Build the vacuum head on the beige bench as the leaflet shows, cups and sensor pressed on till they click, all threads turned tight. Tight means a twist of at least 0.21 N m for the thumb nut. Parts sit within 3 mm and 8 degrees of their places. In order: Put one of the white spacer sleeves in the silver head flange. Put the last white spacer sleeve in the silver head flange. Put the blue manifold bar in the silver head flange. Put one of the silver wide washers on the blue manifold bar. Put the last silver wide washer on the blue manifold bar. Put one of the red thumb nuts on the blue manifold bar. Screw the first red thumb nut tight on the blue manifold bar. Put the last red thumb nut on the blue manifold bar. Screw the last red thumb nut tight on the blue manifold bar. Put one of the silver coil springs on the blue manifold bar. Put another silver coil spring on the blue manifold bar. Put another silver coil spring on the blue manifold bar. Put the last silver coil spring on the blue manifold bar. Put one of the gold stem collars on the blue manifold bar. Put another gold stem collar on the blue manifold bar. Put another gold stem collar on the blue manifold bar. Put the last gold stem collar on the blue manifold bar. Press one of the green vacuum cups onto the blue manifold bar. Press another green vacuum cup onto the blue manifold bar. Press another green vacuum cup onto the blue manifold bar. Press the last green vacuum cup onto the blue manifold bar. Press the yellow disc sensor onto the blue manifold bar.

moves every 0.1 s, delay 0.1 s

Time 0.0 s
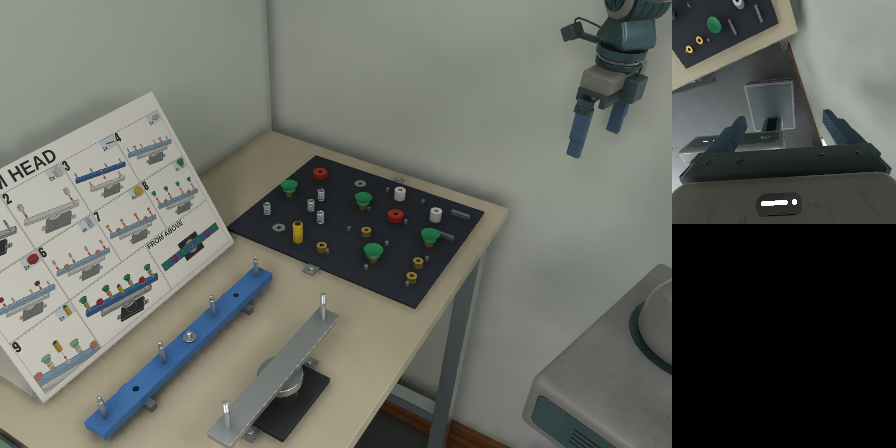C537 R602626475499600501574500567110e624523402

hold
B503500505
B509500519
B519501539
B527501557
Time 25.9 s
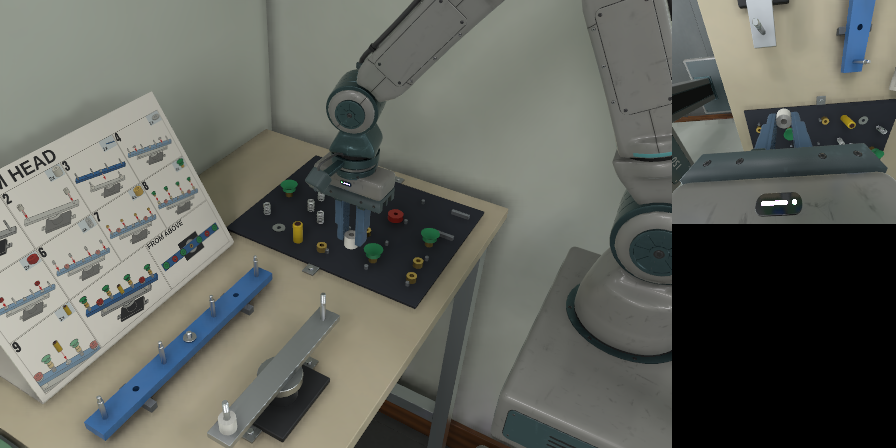C537 R505653444500600500414500552020e565533429

R481486450
R482489452
R485496461
R489503471
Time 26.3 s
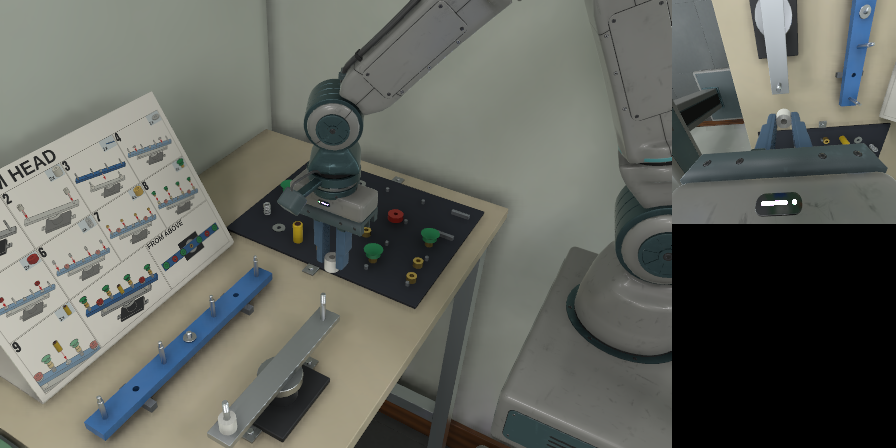C537 R498648424500600500414500552020e564532422

R494510485
R498511494
R500508500
hold
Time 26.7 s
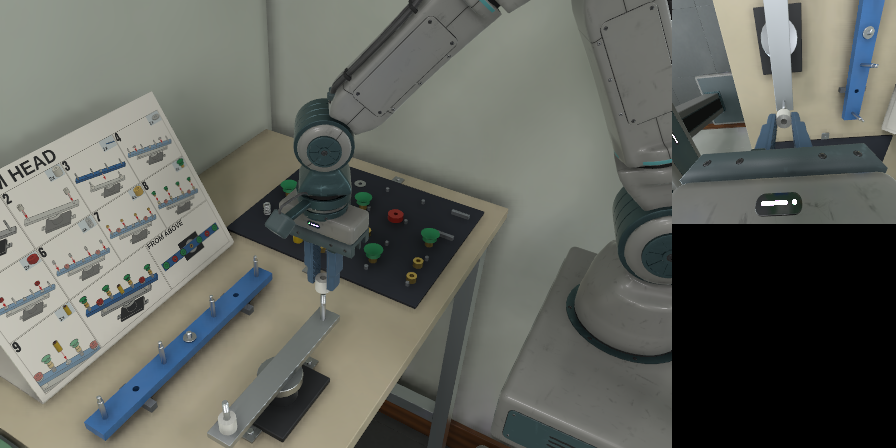C537 R496652418500600500414500552020e560533420

hold
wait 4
R500501500
R500502500
R500504500e497501497
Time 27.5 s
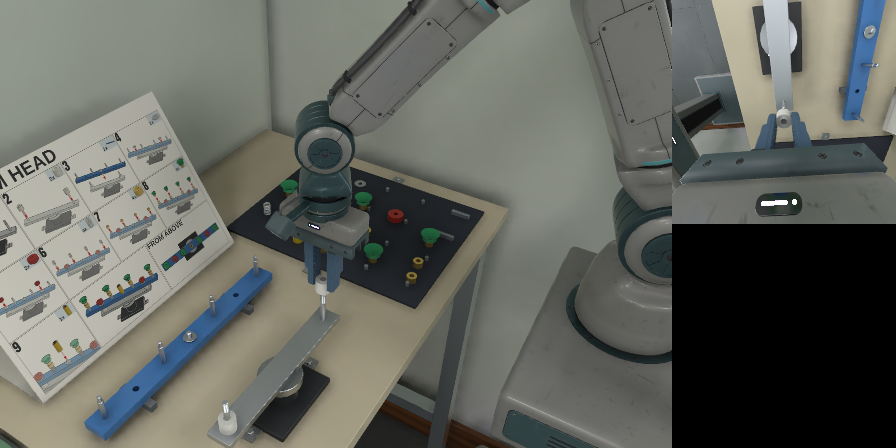C537 R496652418500600500414500552020e560534420

R500505500
R500506500
R500505501
R500505501
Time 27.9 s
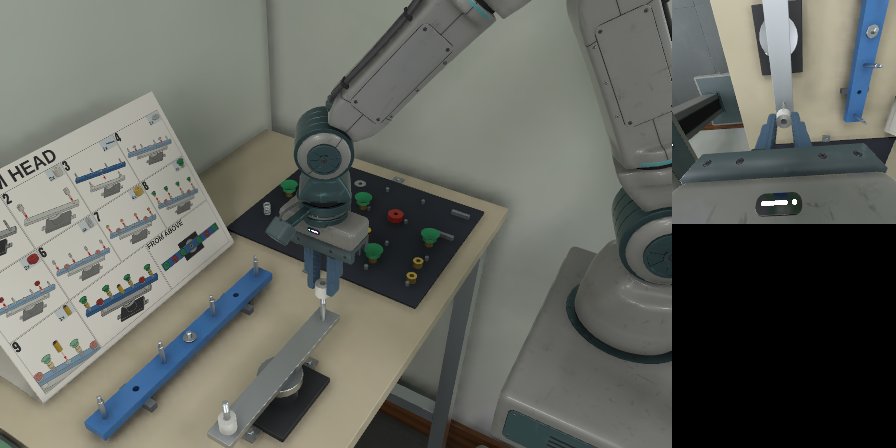C537 R496654418500600500414500552020e559534419

R500505500
R501506500
R501506501
R500505501
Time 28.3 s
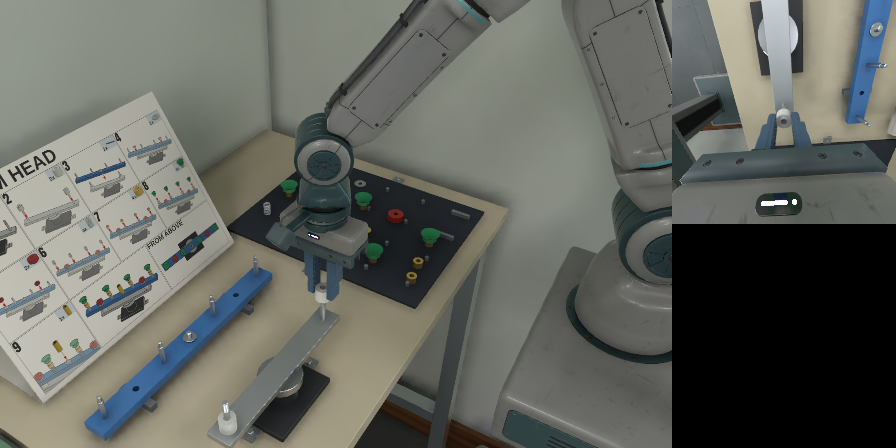C537 R496656418500600500414500552020e557535420

R498503499
R499503499
R501502499
R502502500
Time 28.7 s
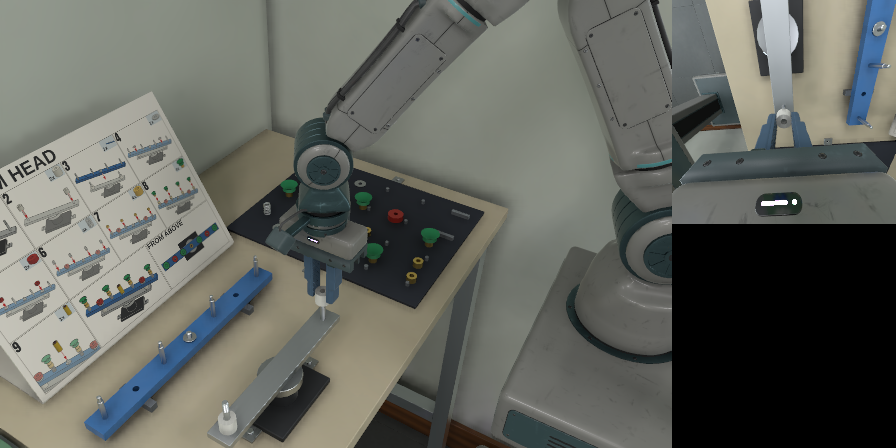C537 R496658418500600500414500552020e556536420

R500501501
R499502501
R499502499
R500503498
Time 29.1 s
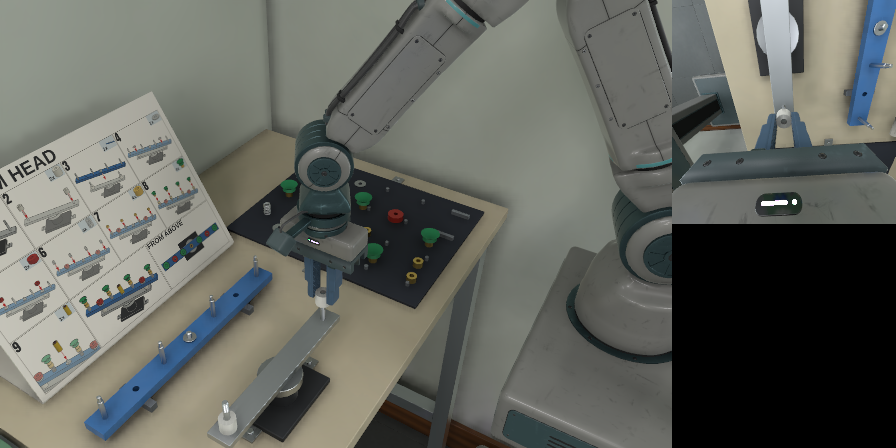C537 R496659418500600499414500552020e556536420

R500504500
R500505501
R500505501
R501505500
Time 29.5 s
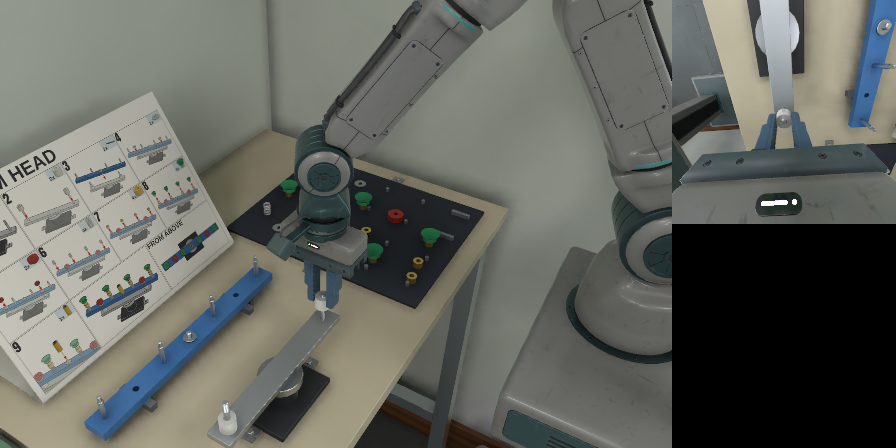C537 R496660418500600499414500552020e555536420

R500505500
R500505500
R500505500
R500506500
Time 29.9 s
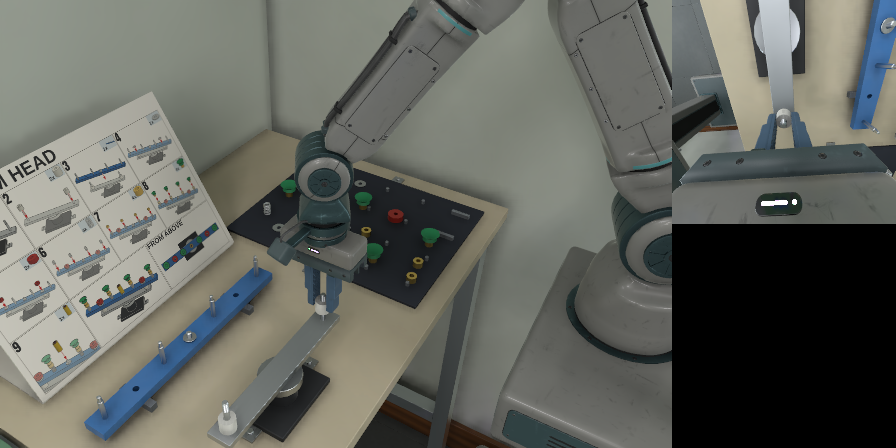C537 R496662418500600500414500552020e553537420

R500506500
R500505500
R501505500
R500505500
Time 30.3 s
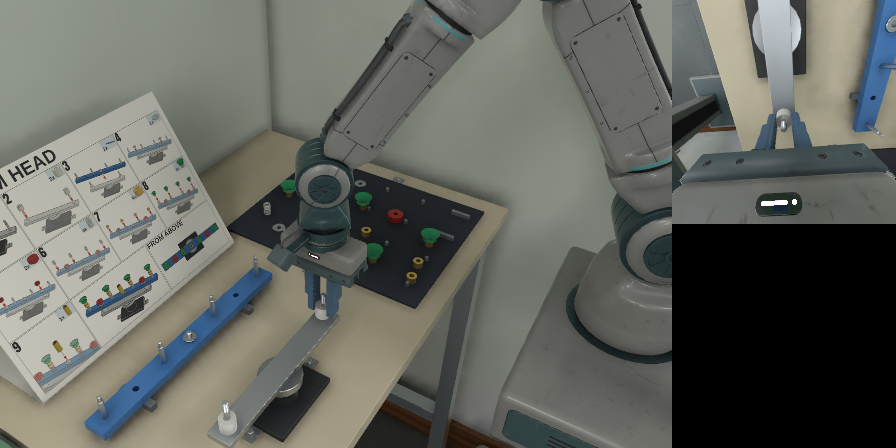C537 R496665418500600499414500552020e552538420

R500505500
R500504500
hold
hold
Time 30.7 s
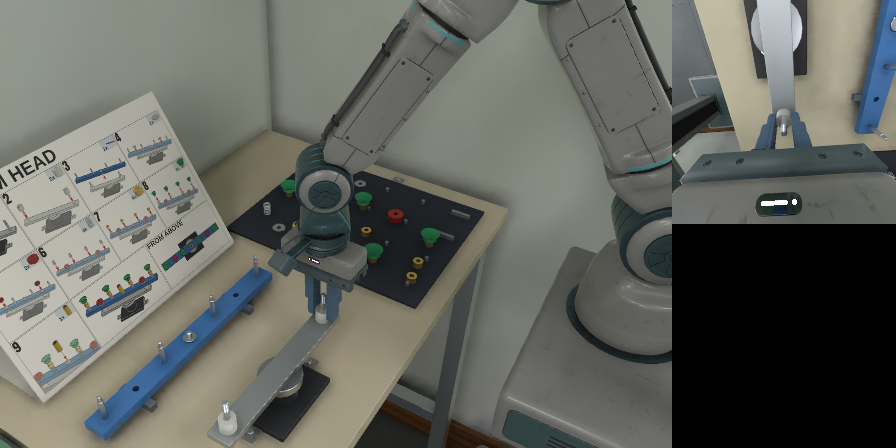C537 R496666418500600500414500552020e550539420

hold
R500500500500501500510
hold
hold
hold
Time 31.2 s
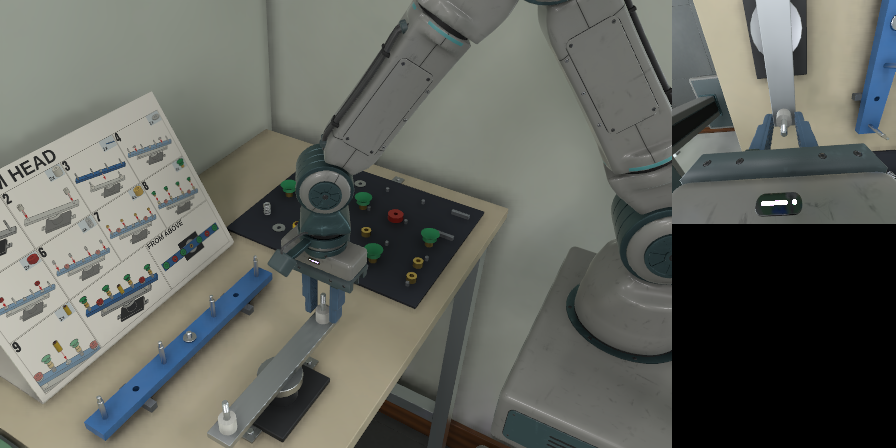C537 R496666418500600500415500552030e550539420

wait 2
R500491500
R498481500
R492467500
R484461500
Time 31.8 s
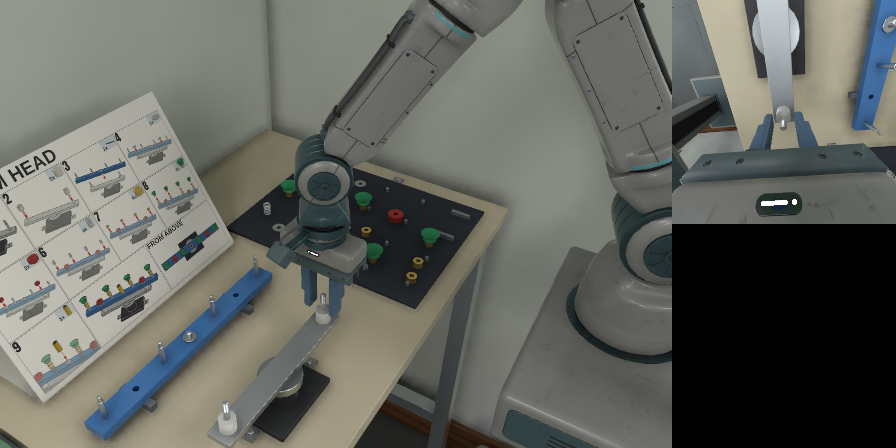C537 R496662418500600500415500552030e552538420

R471465499
R461478499500500500520
R452496499
R449509499
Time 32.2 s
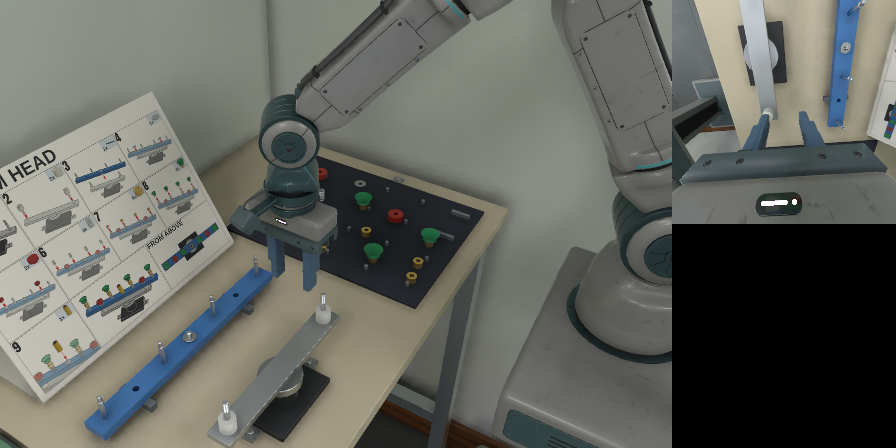C537 R483650418500600499415500552050e554537420

R449517498
R450520498501500500500
R452522498
R453523499
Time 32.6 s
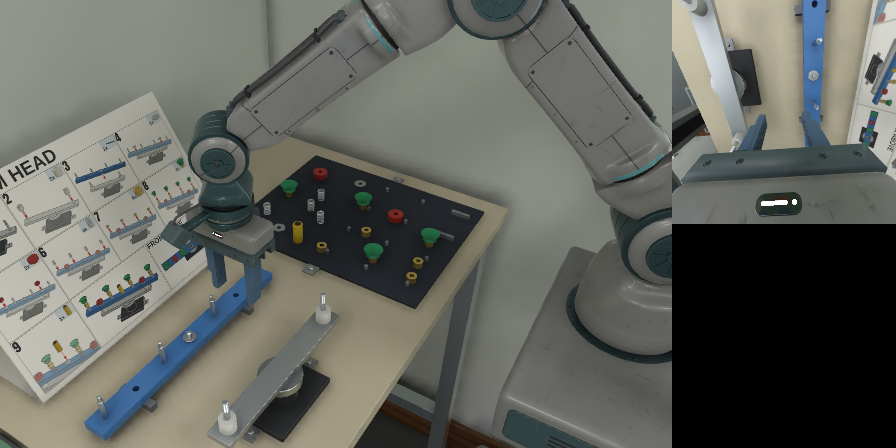C537 R463656417500600500415500552050e538548421

R459521499
R467518499
R480514499
R491511500
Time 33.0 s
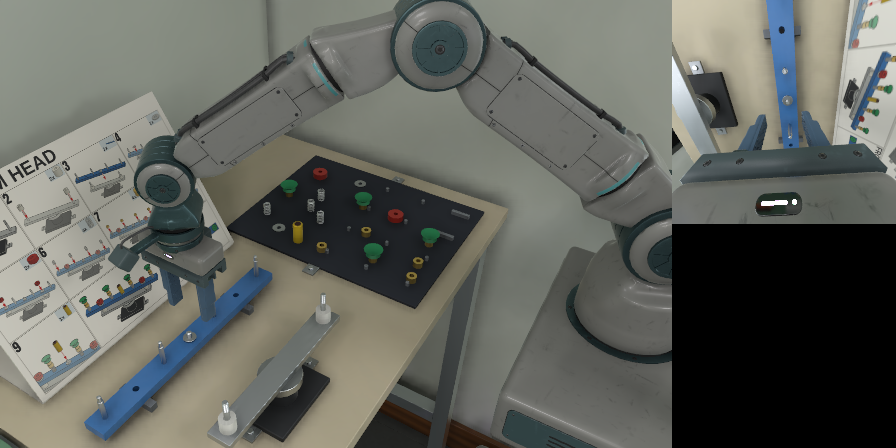C537 R448664416500600500415500552050e525563420

R497507500
hold
hold
hold
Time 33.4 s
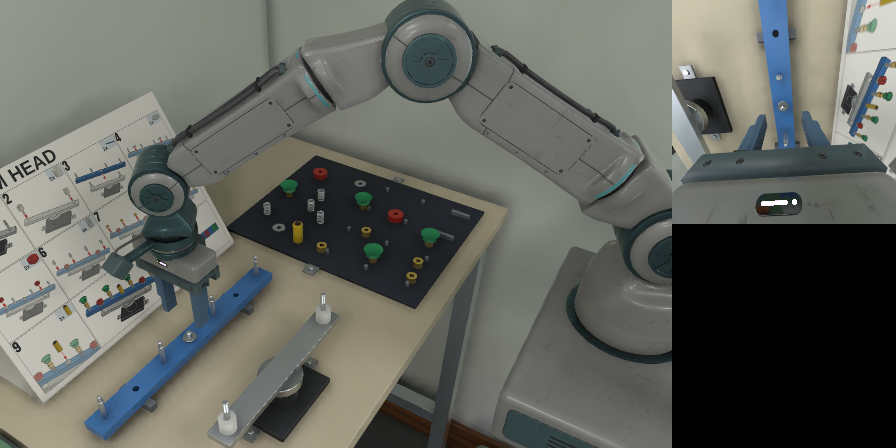C537 R446666416500600500415500552050e523566420

R501505500
R500511499
R500519499
R499523499
R499525499
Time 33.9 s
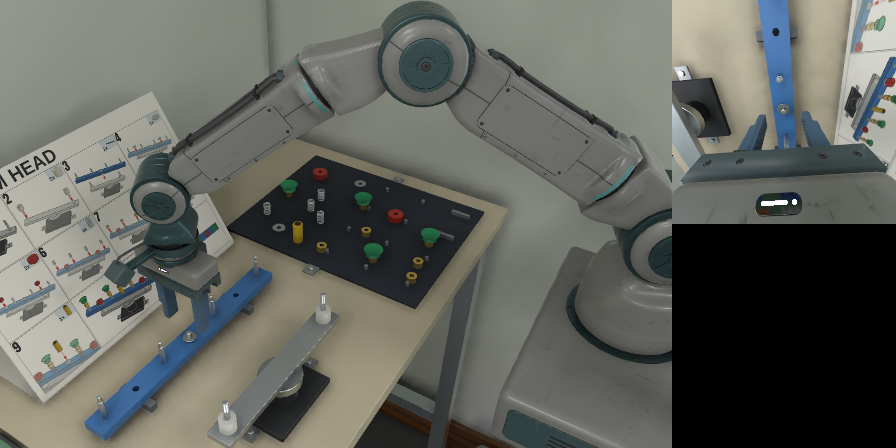C537 R446670416500600500415500552050e522568420

R499525499
R500520499
R501515500
R500507500
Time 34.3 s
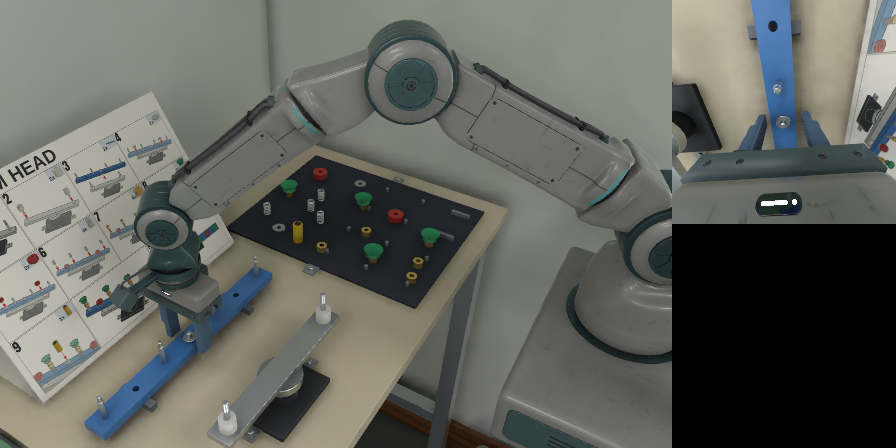C537 R446680416500600500415500552050e519573420

R500504500
hold
hold
R500500501500500501460
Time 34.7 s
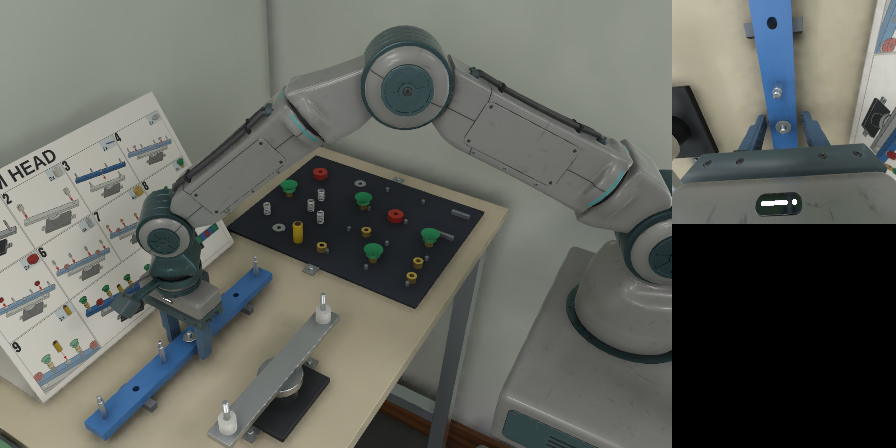C537 R446682415500600500415500552050e518575420

R500500501500500501460
R500499500500500500460
R500499500
hold
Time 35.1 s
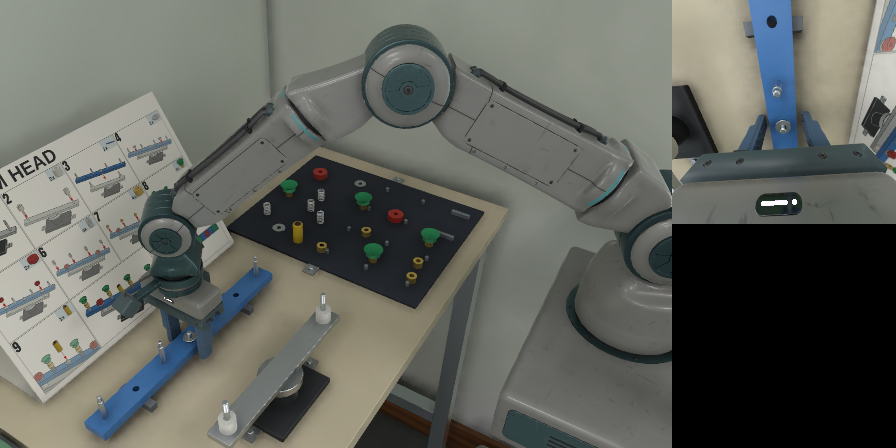C537 R446682416499600500415499552050e518574420

R501500500500500500460
R500500500500500500490
R500500500500500500490
R500500500500500500490
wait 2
R506495497
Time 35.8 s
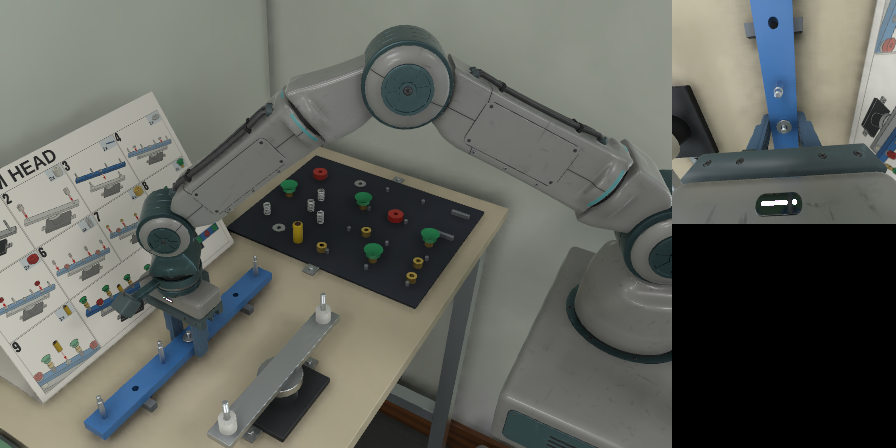C537 R446682416500600500415500552035e518574420

R514488492
R524476485
R532464480e526459487
R537460477e531456486
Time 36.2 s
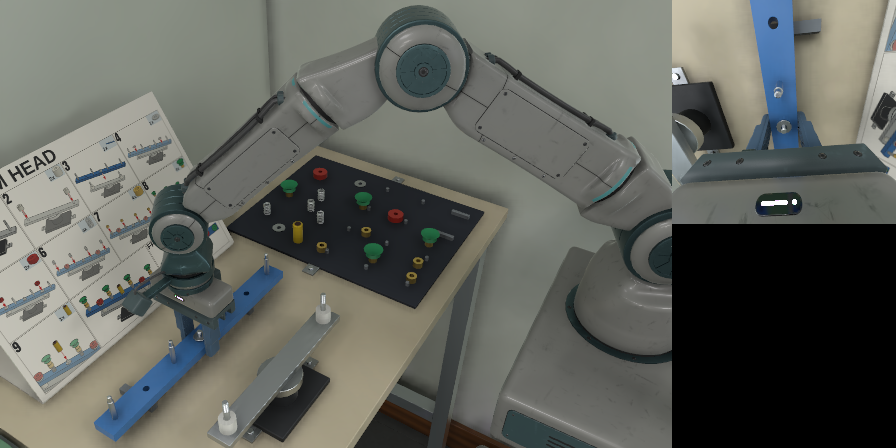C537 R452677412499600500415500552035e522568419

R538461477e533458487
R539463477e534462489
R538463477e535465489
R536465477e535469490
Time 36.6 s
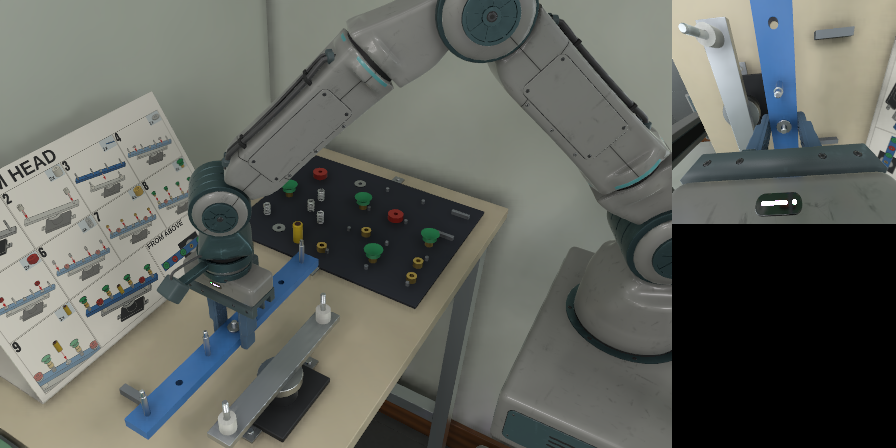C537 R468662403499600500415499552035e534552413

R533469480e532474491
R526481484
R519492488
R510503493
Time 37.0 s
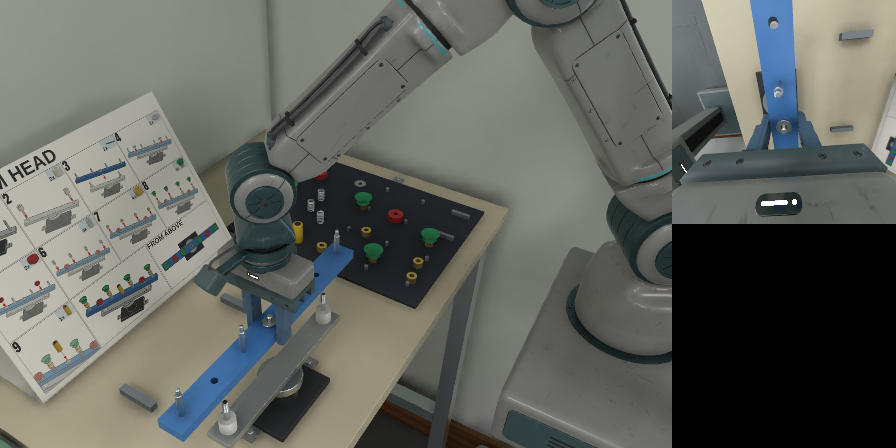C537 R480653395499600500415499552035e547541410

R504507498
R501505500
hold
hold
